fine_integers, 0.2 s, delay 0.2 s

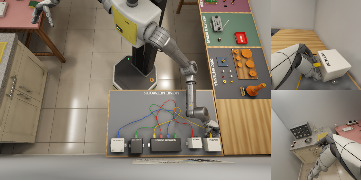R 491 -337 436, 65 42 -63, 48 -87 -8, 104, tips 9 -10 133, 25 112 135, 7 113 135, -11 113 131. L 151 914 34, 46 46 -76, 72 -69 1, 7, tips 17 -34 122, 18 -67 123, 7 -47 78, -11 -43 70. Base. Camera 614 568 1277, -25 -22 -94, -71 71 2
49146,-33676,43561,-25313,-6033,-11712,10370,876,-995,13308,2490,11224,13492,653,11268,13535,-1139,11307,13135,15131,91430,3401,-25047,-10722,-9306,733,1688,-3355,12208,1830,-6742,12332,685,-4673,7847,-1100,-4346,7028,0,0,0

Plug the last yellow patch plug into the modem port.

49168,-33657,43555,-25303,-6035,-11717,10370,877,-993,13308,2491,11222,13493,655,11266,13535,-1140,11305,13136,14596,90917,4546,-25040,-10717,-9316,762,1735,-3341,12208,1821,-6713,12326,691,-4693,8021,-1101,-4339,7034,-9,-9,-2
